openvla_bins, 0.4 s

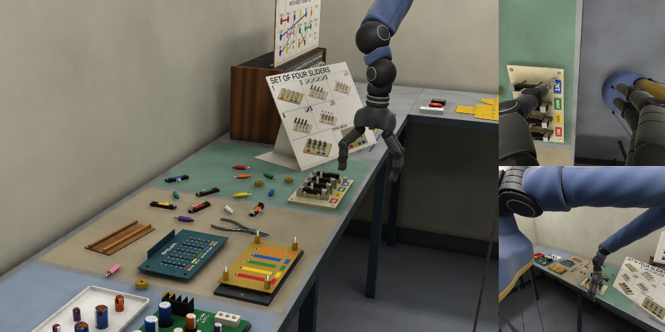R 326 6 1732, -6 94 33, 93 17 -31, 120, tips 0 -72 177, 15 70 178, -15 70 178. Base. Camera 1465, 2 -95 -32

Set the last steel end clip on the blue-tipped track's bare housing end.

120 126 133 125 157 137 160 128 138 129 128 116 129 128 118 128 128 128 128
